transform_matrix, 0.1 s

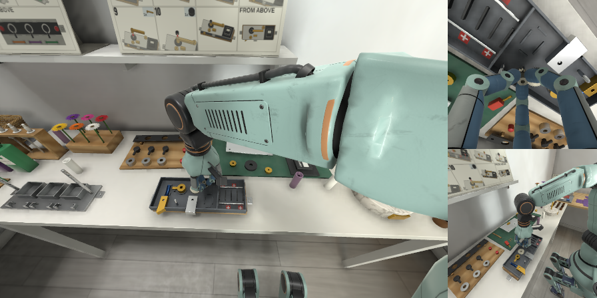R 350 284 71, 0 0 -100, -18 98 0, 8, tips 0 -11 146, 10 6 146, -11 6 146. Base. Head 3 45. Camera 104 214 468, 70 3 -71, 5 -100 0
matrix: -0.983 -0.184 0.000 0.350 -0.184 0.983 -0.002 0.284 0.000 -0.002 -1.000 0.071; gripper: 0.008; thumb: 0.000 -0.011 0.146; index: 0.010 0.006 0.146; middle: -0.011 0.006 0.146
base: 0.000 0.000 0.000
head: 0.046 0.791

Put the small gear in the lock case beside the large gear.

matrix: -0.983 -0.184 -0.001 0.351 -0.184 0.983 0.007 0.285 -0.001 0.007 -1.000 0.068; gripper: 0.000; thumb: -0.001 -0.001 0.141; index: -0.006 0.000 0.137; middle: 0.006 -0.003 0.135
